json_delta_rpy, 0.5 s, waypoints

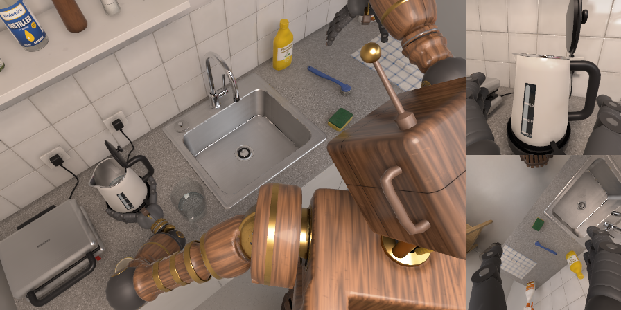R 666 43 1459, 0 0 -100, 0 100 0, 126, tips 0 -75 145, 23 74 147, 0 74 147, -23 74 147. L 278 736 1064, 59 80 12, 81 -59 0, 126, tips 0 90 135, 23 -89 137, 0 -89 137, -23 -89 137. Camera -159 215 2133, 51 15 -85, 15 -99 -8

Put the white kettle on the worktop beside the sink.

{"right": {"position": {"x": -1.4, "y": 1.5, "z": 0.8}, "rotation": {"roll": 0.0, "pitch": -0.2, "yaw": 0.2}}, "left": {"position": {"x": 23.1, "y": 35.5, "z": 2.9}, "rotation": {"roll": 0.0, "pitch": -0.1, "yaw": 0.2}, "thumb": {"thumb_x": 0.0, "thumb_y": -8.7, "thumb_z": 4.7}, "index": {"index_x": 0.0, "index_y": 4.5, "index_z": 2.9}, "middle": {"middle_x": 0.0, "middle_y": 4.5, "middle_z": 2.9}, "ring": {"ring_x": 0.0, "ring_y": 4.5, "ring_z": 2.9}}}
